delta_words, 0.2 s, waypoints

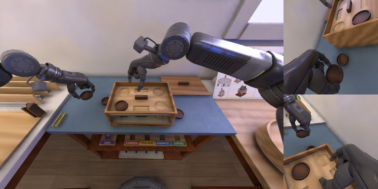R -32 261 318, -26 95 -17, -58 -1 81, 35, tips 15 12 125, 15 80 126, 6 43 74, -10 40 66, -21 39 59. L -275 332 327, -5 100 7, -79 0 -62, 32, tips 15 -14 124, 15 -79 125, 6 -44 63, -10 -41 57, -22 -41 52. Base. Head 0 32. Camera 431, 0 72 70, 100 0 0

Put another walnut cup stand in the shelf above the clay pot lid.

R right 72 down 3 away 75 tipnear 3 cw 10 tipleft 3 close 12t500510500i500487499m500501499r500499499l501500500 L right 91 up 44 away 10 ccw 3 close 15t501484498i501515498m500499499r500498499l501500501 B500500500 E500500
